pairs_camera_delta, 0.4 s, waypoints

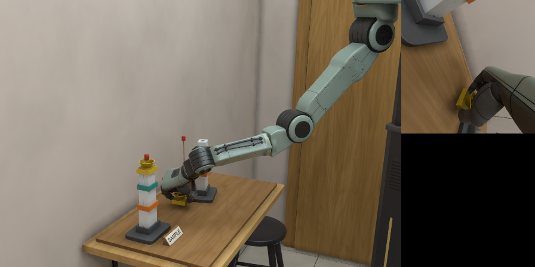R -74 233 1633, 19 64 75, -94 -9 32, 28, tips 19 23 148, 19 88 150, 8 54 76, -14 51 68. Camera 702, 1 -96 -27

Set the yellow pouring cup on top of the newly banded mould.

position x=+4 y=-45 z=-11 rotation rx=-0.3 ry=-8.2 rz=-0.7 grip=-15 thumb thumb_x=+1 thumb_y=+19 thumb_z=-4 index index_x=+2 index_y=-18 index_z=-4 middle middle_x=+0 middle_y=+0 middle_z=+0 ring ring_x=+0 ring_y=+0 ring_z=+0
